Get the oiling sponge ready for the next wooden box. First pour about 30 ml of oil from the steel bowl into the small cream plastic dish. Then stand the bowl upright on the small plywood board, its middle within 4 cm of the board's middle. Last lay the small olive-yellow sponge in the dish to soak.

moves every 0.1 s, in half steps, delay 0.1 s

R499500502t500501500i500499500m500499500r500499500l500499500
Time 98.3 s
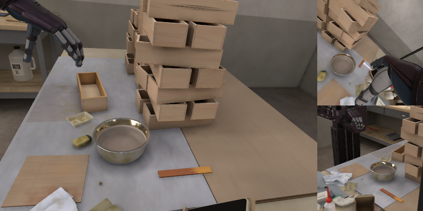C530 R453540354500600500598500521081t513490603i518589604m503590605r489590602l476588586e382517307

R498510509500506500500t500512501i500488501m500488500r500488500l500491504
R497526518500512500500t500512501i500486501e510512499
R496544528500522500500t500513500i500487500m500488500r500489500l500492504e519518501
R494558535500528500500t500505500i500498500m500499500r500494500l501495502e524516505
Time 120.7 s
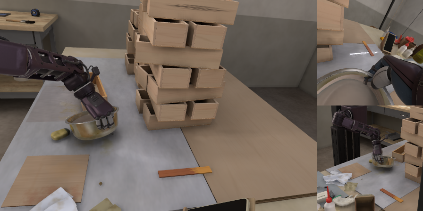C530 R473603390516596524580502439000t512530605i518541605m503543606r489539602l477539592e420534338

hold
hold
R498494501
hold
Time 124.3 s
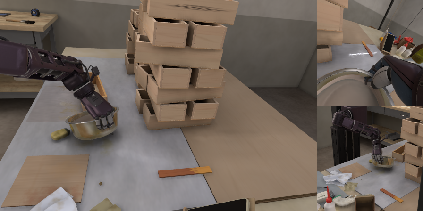C530 R473603390517596523579500439000t512531605i518541605m503543606r489539602l477539592e420534338

R499498502
hold
hold
hold
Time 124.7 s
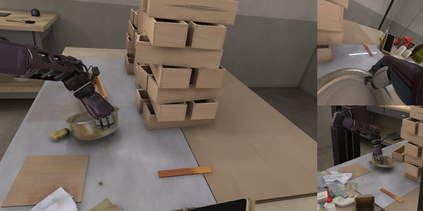C530 R474603390517596523579501439000t512531605i518541605m503543606r489539602l477539592e421534338

hold
hold
hold
hold
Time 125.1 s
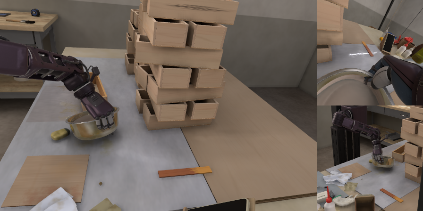C530 R474603390517596523579501439000t512531605i518541605m503543606r489539602l477539592e420534338

hold
hold
R497496503501500502500
hold
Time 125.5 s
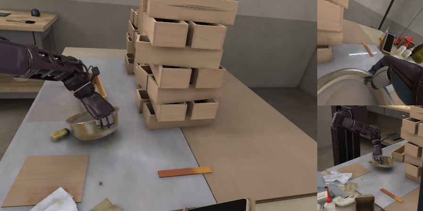C530 R474603390517596523579501439000t512531605i518541605m503543606r489539602l477539592e420534338

hold
hold
hold
hold
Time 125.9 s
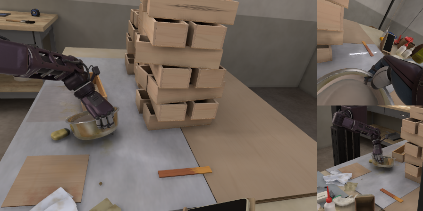C530 R474603390516596523579501439000t512531605i518541605m503543606r489540602l477539592e421534338

hold
hold
hold
hold
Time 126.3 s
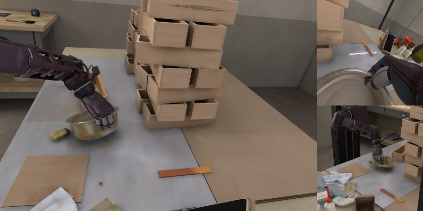C530 R474603390516596523579501439000t512531605i518541605m503543606r489540602l477539592e421534338

R498498501t504518494m501494497r501498499
R498500501502500501500
R499502498
R501502498503500503500
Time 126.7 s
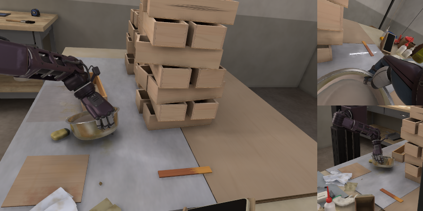C530 R474603390516596524579502439000t513531605i518541605m504543606r490540602l477539592e420534338

R501502498504500505500
R501502498506500505500
R501502498506500505500
R501502498
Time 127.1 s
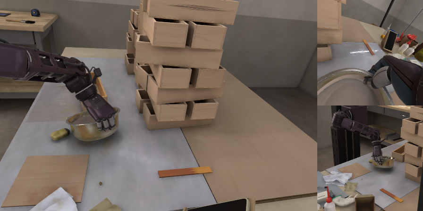C530 R474604389513596526579506439000t513531605i518541605m504543606r490540602l477539592e420535337

R500502500503500503500e501498502
R500502500
R499502498503500503500
R501504498506500505500t503518493i498491496r500499499
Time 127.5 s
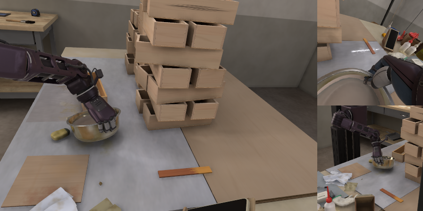C530 R475605389511595528579509439000t513531605i518541605m504543606r490540602l477539592e420535337

R501504498506500507500
R503506497508500506500
R505512494511500509500
R506516492512500513500
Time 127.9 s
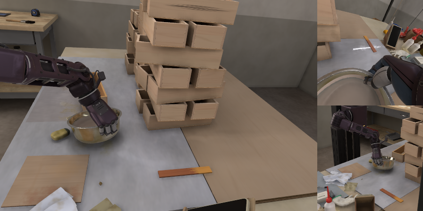C530 R476607388507594533578515440000t513531605i517542605m504543606r489541602l477539592e420537335

R508520491516500518500
R508520491518500520500
R506520492518500520500
R505516494518500520500
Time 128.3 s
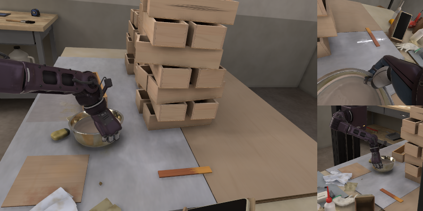C530 R478612386494590543575532443000t513531605i517542605m504544606r489541602l477539592e419541334

R503512495515502516500
R501508496512502513500
R499502498507500508500
R500500500504500505500t503517493m500492495
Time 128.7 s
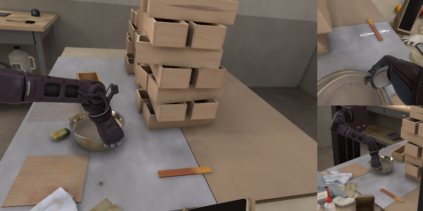C530 R478615386485584552571546446000t512531605i517542605m504544606r489541602l477539592e420545333

hold
hold
hold
hold
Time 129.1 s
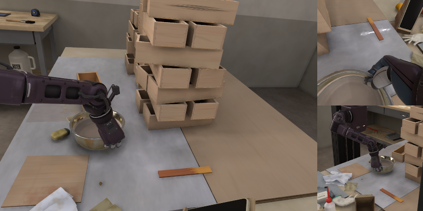C530 R478615386484584552570547446000t512531604i517542605m504544606r489541602l477539592e420545333

hold
hold
hold
hold
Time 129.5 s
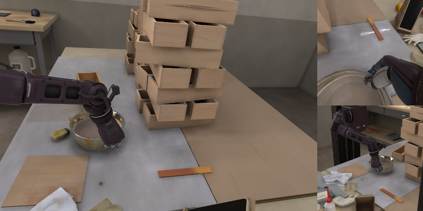C530 R478615386485584552570547446000t512531604i517542605m504544606r489541602l477539592e420545333

hold
hold
hold
hold
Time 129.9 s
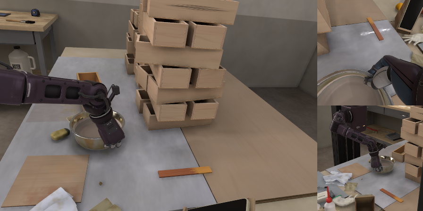C530 R478615386485584552570547446000t512531604i517542605m504544606r489541602l477539592e420545333

R498492501t504525489i499487494m500490495
R498488499t505531484i499483492m500488494r501497499
R498482499502500501500
R496476499m500487493r501496498
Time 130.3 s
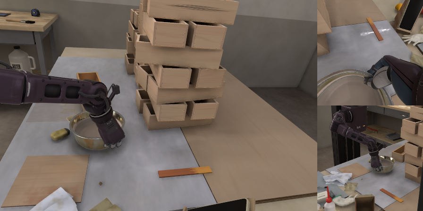C530 R479615385485584552570546446000t512531604i518541605m504545606r489542603l477539592e420545333

R495472497503500503500t506531484
R493468492
R489470484e489484484
R484474475504500505500
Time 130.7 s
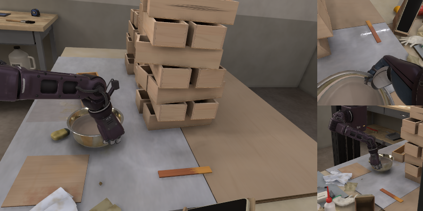C530 R478610384485584553570547446000t511531604i517541605m504545606r489542603l477539592e418543331

R479482463
R473488450
R467492439
R463494432
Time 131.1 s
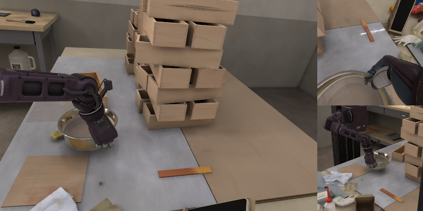C530 R474607375484583553570548447000t511531604i517541605m504545606r489542603l477539592e414541324

R460496426
R459494424
R459494424e443506448
R460496426e442510452
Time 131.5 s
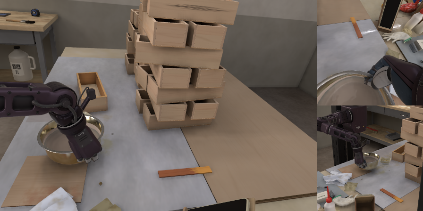C530 R466607359484583553570548447000t511531604i517541605m504545606r489542603l477539592e403543312

R464498433e446514459
R468500441e453514468
R473500452e462510476
R479502464t508531484
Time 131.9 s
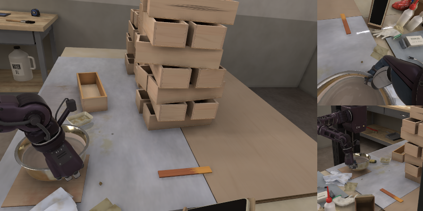C530 R459608345484583553570548447000t511531604i517541605m504545606r489543603l477539592e392546303

R485506477501500502500
R489512484
R491514490
R494514493
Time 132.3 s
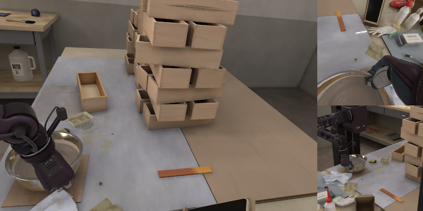C530 R457611340484583553570547447000t512531604i517541605m504545606r489542603l477539592e387548300

R497512497
R498510501
R496506501
R497506503500500500500t506524489i499488494m500489494r501496498
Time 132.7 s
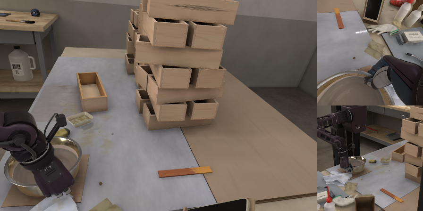C530 R456614339484583553570547447000t512531604i517541605m504545606r489542603l477539592e387548300

Rt502509497i500496498m500496498r500499500
Rt500499500i500501500m500501500r500502500l500501500
Rt500497500i500503501m501504501r500504500l500504500
R498500501t500495500i500504500m500506500r500506500l500505500
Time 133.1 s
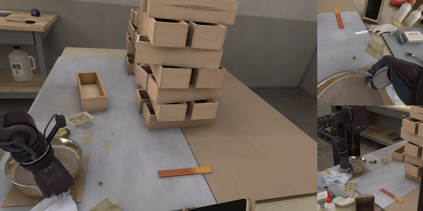C530 R456615340485584553571546446002t512529605i518543605m503546606r490543603l477540592e387549300

Rt500485500i500519500m501514500r500514500l498520501
Rt500489500i500517500m500512499r500511500l500518500
Rt500494499i500512499r500508499
Rt501500500r500506500l501506499
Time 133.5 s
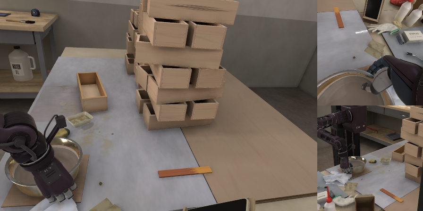C530 R456615339484583553570547447029t512518605i518559606m504559606r490556602l476558592e387549300

Rr500504500l501503500
hold
hold
R500478500
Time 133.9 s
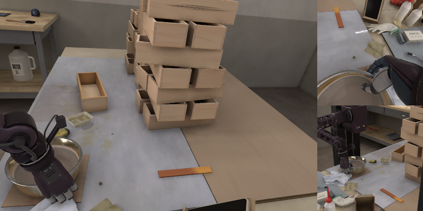C530 R456615339484583553570547447030t513518605i518561605m504560605r490560602l477562592e387549300

R502456499
R502442499
R502438499
R501440504498500499500
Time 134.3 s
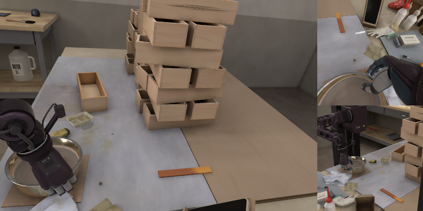C530 R457606339484583553570547447029t513518605i518561605m504560605r490560602l477562592e386548300

R496448514496500499500t500494500i500505501m500506500r500506500l500506500
R483464540487498498500t500490500i500510501m500510500r500510500l500510500
R472480567480498495500e518480511
R463494586475500493500
